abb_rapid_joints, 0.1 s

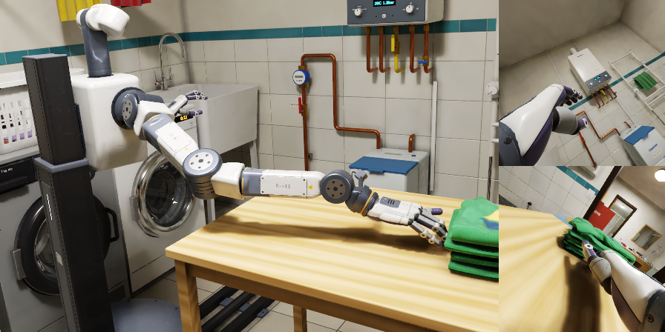R joints -16 68 38 45 50 -27 18, 327 -961 795, 27 -33 -90, 37 -83 42, 0, tips 55 104 74, 21 109 123, 4 100 125, -12 112 120, -32 99 105. L joints -2 32 -9 137 -20 -31 46, 533 210 941, 90 -12 -41, -41 6 -91, 45, tips 15 -40 124, 21 -100 126, 4 -100 125, -13 -100 122, -28 -100 105. Torso joints 559. Base. Camera -602 -1578 1314, 58 76 -28, 78 -62 -7
T_ROB_R: MoveAbsJ [-15.7,67.6,38.3,45.2,50.0,-27.4,18.1], vmax, fine, tool0;
T_ROB_R: g_MoveTo 0.0;
T_ROB_R: Set_thumb [55.3,103.7,74.2];
T_ROB_R: Set_index [21.0,108.8,123.0];
T_ROB_R: Set_middle [3.9,99.5,124.9];
T_ROB_R: Set_ring [-12.0,112.2,119.8];
T_ROB_R: Set_little [-32.2,99.3,105.2];
T_ROB_L: MoveAbsJ [-2.0,31.6,-9.2,136.6,-19.7,-31.1,46.3], vmax, fine, tool0;
T_ROB_L: g_MoveTo 45.3;
T_ROB_L: Set_thumb [14.9,-39.6,123.8];
T_ROB_L: Set_index [20.9,-99.8,125.6];
T_ROB_L: Set_middle [3.8,-99.9,125.3];
T_ROB_L: Set_ring [-12.8,-100.2,121.5];
T_ROB_L: Set_little [-27.9,-99.8,104.7];
Set_torso [558.8];
Set_base [0.0,0.0,0.0];

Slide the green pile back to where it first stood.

T_ROB_R: MoveAbsJ [-12.1,68.9,34.5,41.9,52.6,-26.3,15.7], vmax, fine, tool0;
T_ROB_R: Set_thumb [55.0,103.6,74.1];
T_ROB_R: Set_index [20.9,108.7,123.0];
T_ROB_R: Set_middle [3.9,99.6,124.9];
T_ROB_R: Set_ring [-14.0,110.2,121.8];
T_ROB_R: Set_little [-32.1,99.5,104.8];
T_ROB_L: Set_thumb [14.7,-39.4,123.8];
T_ROB_L: Set_index [20.8,-99.9,125.6];
T_ROB_L: Set_middle [3.9,-99.4,125.2];
T_ROB_L: Set_ring [-12.8,-99.7,122.3];
